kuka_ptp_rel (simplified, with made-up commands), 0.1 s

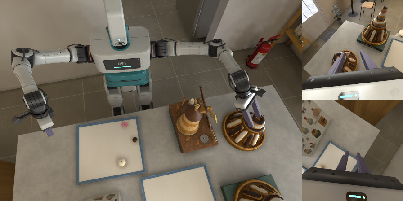R joints 141 43 -122 80 -72 101 87, 503 -364 314, 13 -22 -97, -87 -50 0, 32. L joints 135 68 -112 76 -111 85 46, 548 630 337, 48 47 -74, 70 -72 0, 62. Torso joints 373. Base. Camera 833 80 1204, -45 6 -89, 10 99 2

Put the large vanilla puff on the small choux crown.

L: PTP_REL {A1 0.89, A2 -3.92, A3 -1.25, A4 -2.62, A5 3.02, A6 -0.45, A7 -0.80}
